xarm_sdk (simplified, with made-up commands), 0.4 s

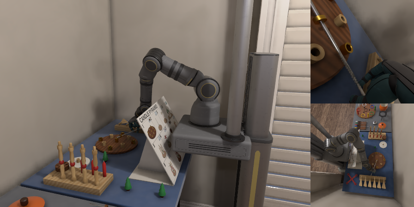R 476 -185 31, -8 -25 -97, 95 -31 0, 10, tips 13 24 104, 13 57 105, 5 37 62. Base. Camera -5 1032 537, 27 -93 -25, -96 -28 0
arm.set_servo_cartesian([476.5, -185.1, 31.4, 179.9, 15.1, 72.2])
arm.set_gripper_position(110)
arm.move_thumb(13.0, 23.6, 104.0)
arm.move_index(13.1, 56.6, 104.8)
arm.move_middle(5.0, 36.7, 61.8)
base.move(0.0, 0.0, 0.0)

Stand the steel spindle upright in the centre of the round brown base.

arm.set_servo_cartesian([476.5, -186.0, 27.2, 179.7, 15.1, 72.2])
arm.set_gripper_position(106)
arm.move_thumb(12.9, 24.6, 104.6)
arm.move_index(13.1, 53.6, 105.7)
arm.move_middle(5.3, 36.7, 62.6)
base.move(0.1, -0.1, 0.0)
